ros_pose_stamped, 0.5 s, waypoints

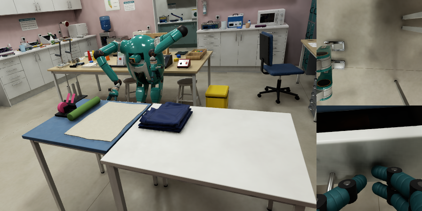R 572 -92 723, 78 0 -63, -1 -100 -1, 5, tips 0 -12 145, 12 11 147, -12 11 147. L 344 274 889, 0 0 -100, 100 1 0, 126, tips 0 75 146, 12 -74 147, -12 -74 147. Base. Camera 2002 1043 1476, -83 -38 -41, -38 92 -10
right_pose: {position: {x: 0.5720, y: -0.0919, z: 0.7229}, orientation: {x: -0.901, y: 0.005, z: -0.433, w: 0.004}}
right_gripper: {position: 0.0053}
right_thumb: {thumb_x: 0.0000, thumb_y: -0.0117, thumb_z: 0.1454}
right_index: {index_x: 0.0115, index_y: 0.0108, index_z: 0.1472}
right_middle: {middle_x: -0.0115, middle_y: 0.0107, middle_z: 0.1469}
left_pose: {position: {x: 0.3436, y: 0.2740, z: 0.8892}, orientation: {x: 0.705, y: 0.709, z: 0.002, w: 0.000}}
left_gripper: {position: 0.1261}
left_thumb: {thumb_x: 0.0000, thumb_y: 0.0752, thumb_z: 0.1459}
left_index: {index_x: 0.0115, index_y: -0.0741, index_z: 0.1470}
left_middle: {middle_x: -0.0115, middle_y: -0.0741, middle_z: 0.1469}
base: {forward: 0.0000, left: 0.0000, turn_left: 0.000}

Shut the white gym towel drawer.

right_pose: {position: {x: 0.5850, y: -0.0926, z: 0.7228}, orientation: {x: -0.902, y: 0.005, z: -0.433, w: 0.004}}
right_gripper: {position: 0.0069}
right_thumb: {thumb_x: 0.0000, thumb_y: -0.0122, thumb_z: 0.1460}
right_index: {index_x: 0.0115, index_y: 0.0129, index_z: 0.1472}
right_middle: {middle_x: -0.0115, middle_y: 0.0111, middle_z: 0.1470}
left_pose: {position: {x: 0.3440, y: 0.2740, z: 0.8893}, orientation: {x: 0.705, y: 0.709, z: 0.002, w: 0.000}}
left_gripper: {position: 0.1256}
left_thumb: {thumb_x: 0.0000, thumb_y: 0.0750, thumb_z: 0.1460}
left_index: {index_x: 0.0115, index_y: -0.0740, index_z: 0.1470}
left_middle: {middle_x: -0.0115, middle_y: -0.0740, middle_z: 0.1470}
base: {forward: 0.0000, left: -0.0001, turn_left: 0.000}
